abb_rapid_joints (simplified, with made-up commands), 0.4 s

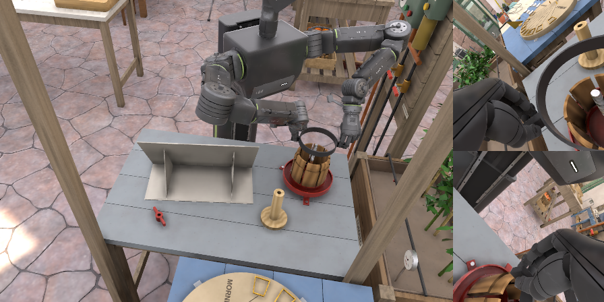R joints 109 36 -117 127 128 -42 -78, 312 -19 993, 13 15 -98, -76 64 0, 5, tips 13 29 104, 20 46 105, 5 47 105, -8 35 47, -18 34 44. L joints 113 53 -122 135 56 -47 60, 422 110 991, 0 0 -100, -81 59 0, 5, tips 12 -30 104, 20 -47 105, 5 -48 105, -9 -36 47, -18 -35 43. Torso joints 739. Base. Camera 996 -753 1837, -61 39 -69, 51 86 3
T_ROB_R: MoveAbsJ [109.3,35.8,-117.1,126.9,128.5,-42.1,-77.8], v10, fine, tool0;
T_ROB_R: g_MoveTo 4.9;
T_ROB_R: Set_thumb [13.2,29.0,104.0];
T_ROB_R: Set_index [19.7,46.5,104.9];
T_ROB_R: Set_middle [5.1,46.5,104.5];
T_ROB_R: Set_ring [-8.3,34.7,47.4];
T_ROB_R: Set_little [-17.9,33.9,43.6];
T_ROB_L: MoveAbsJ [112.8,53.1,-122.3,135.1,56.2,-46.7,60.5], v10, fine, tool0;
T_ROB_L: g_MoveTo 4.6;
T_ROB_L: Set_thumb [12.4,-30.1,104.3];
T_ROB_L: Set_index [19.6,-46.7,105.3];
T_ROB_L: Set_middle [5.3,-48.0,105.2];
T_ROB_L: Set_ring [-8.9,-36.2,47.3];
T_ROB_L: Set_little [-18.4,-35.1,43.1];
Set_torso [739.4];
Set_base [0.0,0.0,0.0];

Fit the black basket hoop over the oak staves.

T_ROB_R: MoveAbsJ [105.1,33.3,-121.2,125.9,123.6,-37.3,-78.7], v150, fine, tool0;
T_ROB_R: g_MoveTo 0.0;
T_ROB_R: Set_thumb [14.9,47.3,96.8];
T_ROB_R: Set_index [17.8,36.9,101.1];
T_ROB_R: Set_middle [4.4,36.8,99.6];
T_ROB_R: Set_ring [-8.4,34.8,47.1];
T_ROB_R: Set_little [-17.6,34.0,43.6];
T_ROB_L: MoveAbsJ [105.3,52.4,-123.9,134.3,45.4,-45.9,65.2], v150, fine, tool0;
T_ROB_L: g_MoveTo 0.0;
T_ROB_L: Set_thumb [15.4,-51.1,95.3];
T_ROB_L: Set_index [17.3,-34.6,100.3];
T_ROB_L: Set_middle [4.6,-38.0,100.2];
T_ROB_L: Set_ring [-9.1,-36.4,47.2];
T_ROB_L: Set_little [-17.9,-34.3,43.8];
Set_base [-0.2,0.0,0.0];
